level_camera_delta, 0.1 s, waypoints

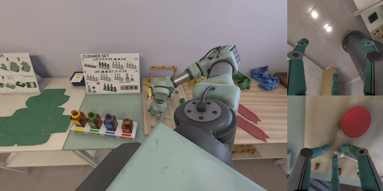R 91 633 409, 0 100 0, 98 0 -19, 33, tips 0 -24 146, 22 12 147, -21 12 147. L -485 311 -246, 0 100 0, 14 0 99, 142, tips 0 82 147, 71 -41 147, -71 -41 147. Base. Head -52 47. Camera 660, 0 74 68, 100 0 0

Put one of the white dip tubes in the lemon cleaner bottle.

R500500500500500500494t500504500i496498499m505498499 L500500500 B500500500 E501500
